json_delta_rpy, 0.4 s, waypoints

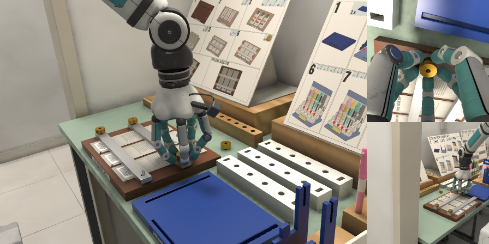R 512 -251 49, 0 -1 -100, -75 66 -1, 29, tips 0 -22 147, 21 -7 147, 13 18 147, -13 18 147, -21 -7 147. Base. Camera 205 -822 392, 45 81 -39, 85 -52 -9

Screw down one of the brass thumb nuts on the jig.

{"arm": {"position": {"x": -0.7, "y": -0.1, "z": 0.3}, "rotation": {"roll": 0.0, "pitch": 0.1, "yaw": -4.8}, "grip": 0.04, "thumb": {"thumb_x": 0.0, "thumb_y": 6.4, "thumb_z": 0.0}, "index": {"index_x": -6.6, "index_y": 2.7, "index_z": 0.1}, "middle": {"middle_x": -3.7, "middle_y": -5.5, "middle_z": 0.1}, "ring": {"ring_x": 3.7, "ring_y": -5.5, "ring_z": 0.1}, "little": {"little_x": 5.9, "little_y": 2.3, "little_z": 0.1}}}
